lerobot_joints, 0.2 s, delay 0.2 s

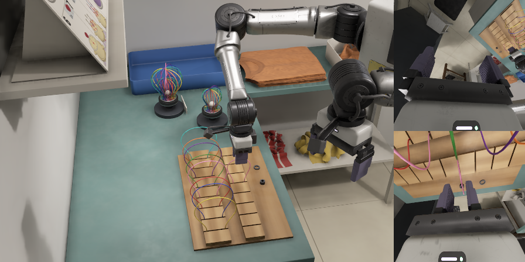R joints 92 47 -120 108 -98 63 -89, 473 -250 954, 0 -1 -100, -48 -88 1, 27. L joints 117 28 -104 67 112 -99 38, 620 213 1327, 0 0 -100, 0 -100 0, 94. Torso joints 427. Base. Camera 1278 666 1976, -46 -65 -60, -80 59 -3
{"right_j1.pos": 92.3, "right_j2.pos": 47.0, "right_j3.pos": -120.1, "right_j4.pos": 108.3, "right_j5.pos": -97.9, "right_j6.pos": 63.1, "right_j7.pos": -88.7, "right_grip.pos": 29, "left_j1.pos": 117.4, "left_j2.pos": 28.2, "left_j3.pos": -103.8, "left_j4.pos": 67.0, "left_j5.pos": 112.2, "left_j6.pos": -99.1, "left_j7.pos": 37.7, "left_grip.pos": 100, "t1.pos": 427.3, "forward.pos": 0.0, "left.pos": 0.0, "turn_left.pos": 0.0}

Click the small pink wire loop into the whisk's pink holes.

{"right_j1.pos": 92.4, "right_j2.pos": 46.7, "right_j3.pos": -120.8, "right_j4.pos": 108.1, "right_j5.pos": -98.1, "right_j6.pos": 62.3, "right_j7.pos": -88.9, "right_grip.pos": 0, "left_j1.pos": 117.5, "left_j2.pos": 28.2, "left_j3.pos": -103.8, "left_j4.pos": 66.9, "left_j5.pos": 112.3, "left_j6.pos": -99.2, "left_j7.pos": 37.6, "left_grip.pos": 100, "t1.pos": 426.8, "forward.pos": 0.0, "left.pos": 0.0, "turn_left.pos": 0.0}
